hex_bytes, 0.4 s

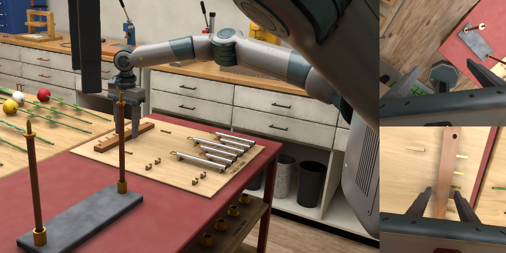R -199 518 1310, 0 100 0, -86 0 51, 62. L -144 132 564, 0 100 0, -35 0 94, 128. Base. Camera 550, 2 35 94, 100 -5 0

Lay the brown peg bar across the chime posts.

7FC80181F800800800832800800800800800800000800800800
